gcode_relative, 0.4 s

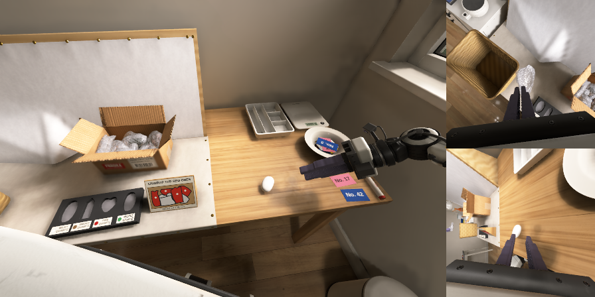R 503 -162 83, -9 76 -64, 8 -64 -77, 28. L 174 687 270, 12 25 -96, 93 -36 3, 5. Base. Head 15 48. Camera 146 20 531, 65 17 -74, 26 -97 0

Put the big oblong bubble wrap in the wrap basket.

T1 G91 G1 X0.0 Y0.0 Z0.0 A0.0 B0.0 C0.0 S25.3
T2 G91 G1 X-60.4 Y96.4 Z1.1 A3.1 B-0.1 C6.8 S0.0
